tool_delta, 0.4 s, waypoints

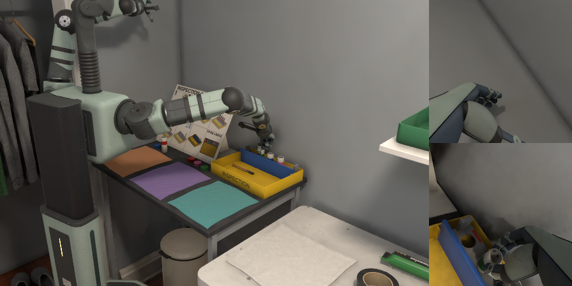R 204 681 1583, -13 99 8, 57 1 82, 18, tips 13 23 105, 20 55 106, 5 54 105, -8 35 48. L -282 127 1844, 26 58 77, 19 75 -63, 80, tips 12 7 104, 18 -85 106, 3 -86 105, -11 -86 102. Base. Camera 757, 0 38 93, 100 0 0

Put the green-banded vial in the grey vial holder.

R499500504500500500485t502509498i499493498m500499500r500500500 L499500500499500500499t500500500i500500499m500500500r500500500 B500500500
